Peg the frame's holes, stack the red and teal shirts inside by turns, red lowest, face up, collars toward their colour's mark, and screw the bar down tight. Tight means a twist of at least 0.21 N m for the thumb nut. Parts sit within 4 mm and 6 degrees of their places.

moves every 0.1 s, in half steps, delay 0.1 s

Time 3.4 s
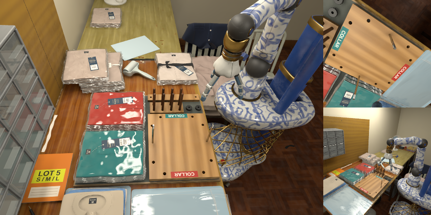C548 R563637401500600500511500401142t500418647i571541647m429541647e621572458

hold
R500498500t500506500i495497500m505497500
R500496500t500512500i490494500m510494500
R500494500t500511500i490494500m510494500
Rt500509499i491495499m509495499
Rt500506500i491495500m509495500
Rt500505500i490495500m510495500
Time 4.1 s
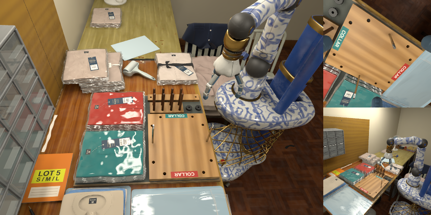C548 R563636401500600500511500401121t500431647i559534647m441534647e621572458

Rt500506500i490494500m510494500
Rt500507500i490494500m510494500 B500501500
Rt500508500i490494500m510494500 B502507500
Rt500508500i490494500m510494500 B504517500
Rt500508500i490494500m510494500 B506527500
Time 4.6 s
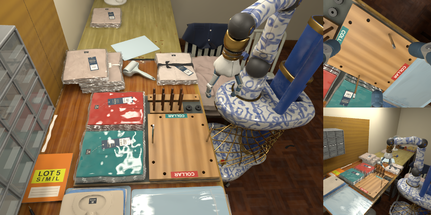C548 R563636400500600500511500401092t500441647i545526647m455526647e621572457

Rt500508500i490494500m510494500 B507534500
Rt500508500i489494500m511494500 B508541500
Rt500511500i489494500m511494500 B510547500
Rt500512500i489494500m511494500 B511551500
Rt500512500i491495500m509495500 B511552500
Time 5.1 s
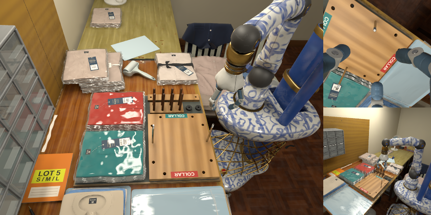C548 R561636383500600500511500401063t500453647i531518647m469518647e619572437

Rt500512500i495497500m505497500 B511552499
Rt500513500i497498500m503498500 B511551499
Rt500502499i496498498m504498498 B510547500
Rt500510496i484491493m516491493 B509541500
Rt500504500i499500500m501500500 B507534500
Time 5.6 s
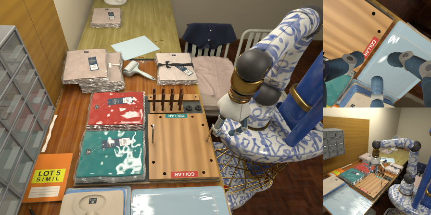C548 R558636351500600501511501401034t500472647i520512647m480512647e616572408

Rt500507498i494496497m506496497 B505526500
Rt500496502i508504503m492504503 B504517500
Rt500499500i503502501m497502501
Rt500500502i506503503m494503503
Rt500502501
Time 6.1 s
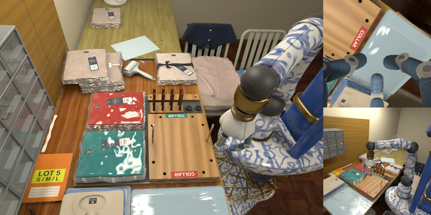C548 R557636339500600501511501401026t500475646i517510645m483510645e615572396

Ri502501501m498501501
hold
hold
hold
R500490500e500490500
R500474500e500474500
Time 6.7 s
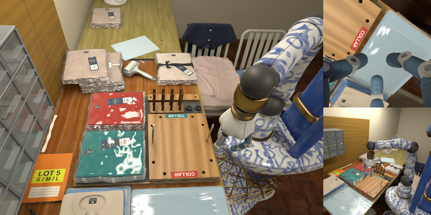C548 R557636339500600500511500401029t500477647i520511647m480511647e615572396

R500460500e500462500
R500454500e500458500
R500456500e500458500
R500464500e500458500
R500480500e500474500
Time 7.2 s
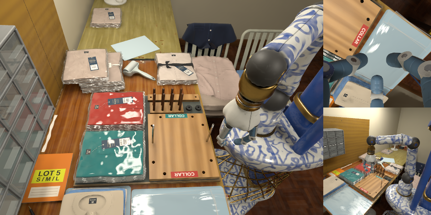C548 R557627339500600500511500401029t500477647i520511647m480511647e615563396

hold
hold
hold
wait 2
R499500502
R499504502501500498500
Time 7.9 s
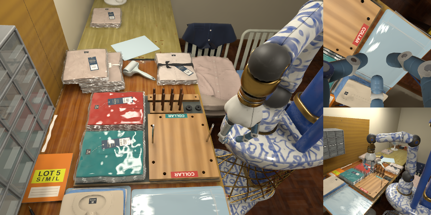C548 R557623339500600500511500401029t500477647i520511647m480511647e615560396

R499508502499498496500
R501514503500498494500
R500518506501498492500
R500524506499496489500
R501528509500496487500
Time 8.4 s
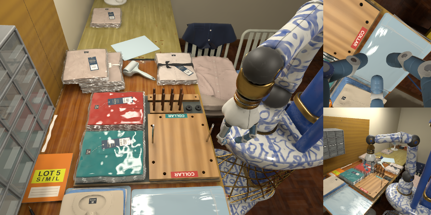C548 R557626340504600501512500401029t500477647i520511647m480511647e614560395

R501534511499496485500
R502538511496496480500
R502540511495496477500
R502542513493496477500e471506492
R503544516491496476500e467506497
